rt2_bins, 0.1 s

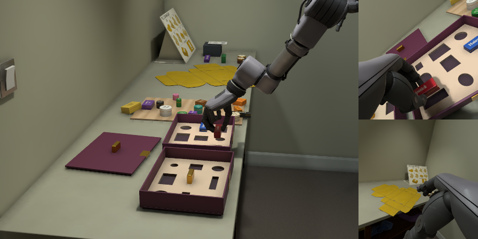R 431 -227 333, 38 42 -82, 92 -14 36, 96, tips 15 -12 123, 26 105 124, 5 106 125, -16 106 122, -40 102 103. L 193 592 93, -3 -3 -100, -69 -72 5, 17, tips 15 -32 124, 22 -63 125, 5 -64 124, -12 -43 56, -28 -40 51. Base. Camera -1012 1609 676, 77 -55 -33, -58 -81 0

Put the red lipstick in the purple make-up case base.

0 128 128 128 128 128 128 0 128 128 128 128 128 128 128 128 128 128 128 128 128 128 128 128 128 120 128 128 128 249 128 128 128 128 128 128 128 128 128 128 128 128 128 128 128 128 128 128
